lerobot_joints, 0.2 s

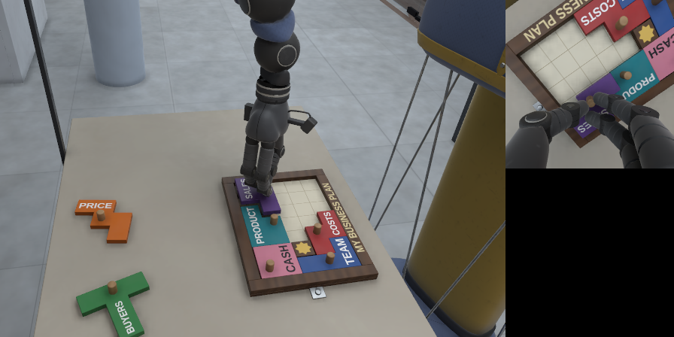R joints 86 35 -107 125 -70 -17 141, 570 -88 53, 6 9 -99, 80 59 10, 0, tips 0 -13 176, 15 14 179, -15 4 175. Torso joints 778. Camera 945 508 620, -40 -69 -61, -88 46 6
{"j1.pos": 86.3, "j2.pos": 35.0, "j3.pos": -107.2, "j4.pos": 124.8, "j5.pos": -70.5, "j6.pos": -16.8, "j7.pos": 140.6, "grip.pos": 0, "thumb_x.pos": 0.0, "thumb_y.pos": -12.7, "thumb_z.pos": 176.2, "index_x.pos": 15.2, "index_y.pos": 14.3, "index_z.pos": 178.7, "middle_x.pos": -15.2, "middle_y.pos": 3.7, "middle_z.pos": 175.2, "t1.pos": 777.9}

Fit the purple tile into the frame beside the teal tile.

{"j1.pos": 85.8, "j2.pos": 35.0, "j3.pos": -107.4, "j4.pos": 124.5, "j5.pos": -70.2, "j6.pos": -17.3, "j7.pos": 140.3, "grip.pos": 0, "thumb_x.pos": 0.0, "thumb_y.pos": -4.3, "thumb_z.pos": 172.6, "index_x.pos": 15.2, "index_y.pos": 3.1, "index_z.pos": 174.6, "middle_x.pos": -15.2, "middle_y.pos": 4.1, "middle_z.pos": 175.0, "t1.pos": 777.9}
